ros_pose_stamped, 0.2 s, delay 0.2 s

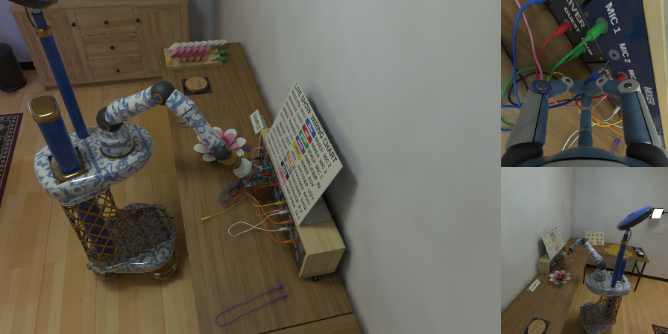R 543 -451 127, 59 -21 -78, 7 -95 31, 0, tips 0 -8 134, 6 4 130, -6 7 134. Base. Camera -114 -1359 1430, 38 56 -74, 86 -52 5
pose: {position: {x: 0.5434, y: -0.4511, z: 0.1268}, orientation: {x: 0.941, y: 0.080, z: 0.300, w: 0.139}}
gripper: {position: 0.0003}
thumb: {thumb_x: 0.0000, thumb_y: -0.0077, thumb_z: 0.1336}
index: {index_x: 0.0063, index_y: 0.0036, index_z: 0.1300}
middle: {middle_x: -0.0064, middle_y: 0.0070, middle_z: 0.1342}
base: {forward: 0.0000, left: 0.0000, turn_left: 0.000}

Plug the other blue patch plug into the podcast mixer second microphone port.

pose: {position: {x: 0.5527, y: -0.4529, z: 0.1277}, orientation: {x: 0.947, y: 0.072, z: 0.283, w: 0.135}}
gripper: {position: 0.0000}
thumb: {thumb_x: 0.0000, thumb_y: 0.0018, thumb_z: 0.1268}
index: {index_x: 0.0011, index_y: 0.0006, index_z: 0.1258}
middle: {middle_x: 0.0046, middle_y: -0.0029, middle_z: 0.1240}
base: {forward: -0.0001, left: -0.0002, turn_left: 0.000}
